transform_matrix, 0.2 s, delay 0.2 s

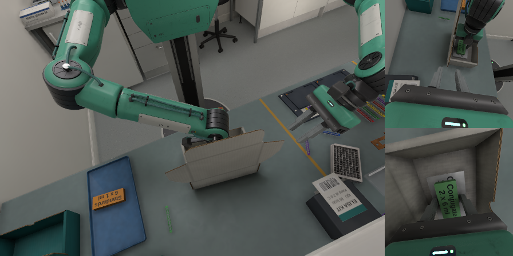R 595 5 37, 0 0 -100, -100 -1 0, 59. L 662 210 208, 1 -64 -77, -100 -2 1, 32. Base. Camera 898 -64 689, -58 1 -81, 22 96 -14
right matrix: 0.009 -1.000 0.001 0.595 -1.000 -0.009 0.001 0.005 -0.001 -0.001 -1.000 0.037; gripper: 0.059
left matrix: 0.017 -1.000 0.008 0.662 -0.771 -0.018 -0.637 0.210 0.637 0.005 -0.771 0.208; gripper: 0.032
base: 0.000 0.000 0.000

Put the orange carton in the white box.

right matrix: 0.009 -1.000 0.002 0.595 -1.000 -0.009 0.003 0.003 -0.003 -0.002 -1.000 0.037
left matrix: 0.017 -1.000 0.008 0.662 -0.772 -0.018 -0.636 0.210 0.636 0.005 -0.772 0.208
